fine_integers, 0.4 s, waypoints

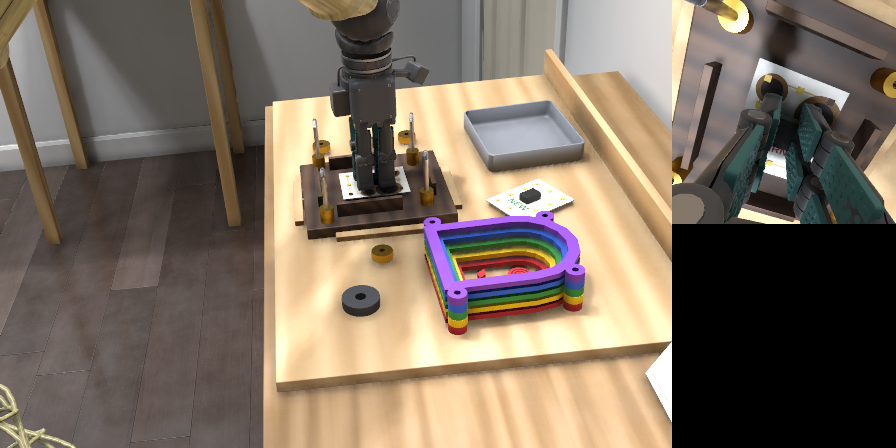R 722 -193 57, 0 0 -100, -27 -96 0, 16. Camera 277 -1131 640, 32 78 -54, 90 -42 -8
72191,-19336,5699,31117,-4203,-35,1622

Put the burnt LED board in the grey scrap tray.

72889,-19321,14548,31135,-3674,-26,0
